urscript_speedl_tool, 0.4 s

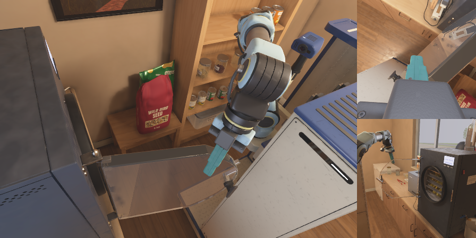R 129 448 231, -19 95 -25, -80 0 60, 0. Camera 1823, 9 76 64, 99 -12 0

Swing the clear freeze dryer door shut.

speedl(in_tool([-0.125, 0.171, -0.042, -0.05, 0.01, 0.13]), a=5)
rq_move(253)
